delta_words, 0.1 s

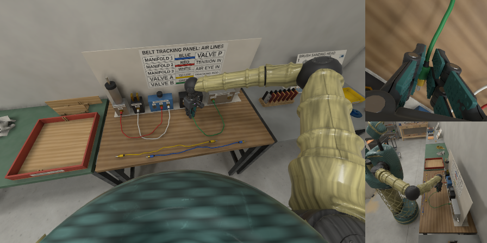R 51 694 585, 0 100 0, -81 0 -58, 14. Base. Head -3 53. Camera 782, 0 80 60, 100 0 0

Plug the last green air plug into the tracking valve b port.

R right 39 away 32 cw 13 close 13 B500500500
